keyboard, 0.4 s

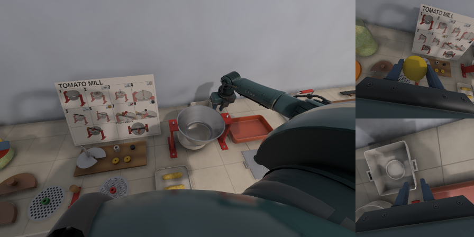R 213 537 571, -4 98 21, 98 0 17, 30. L -465 308 192, -9 71 70, 99 0 12, 56. Base. Head -29 47. Camera 613, 0 73 68, 100 0 0

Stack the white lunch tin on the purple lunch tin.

R> a1 f34 w1 L> x2
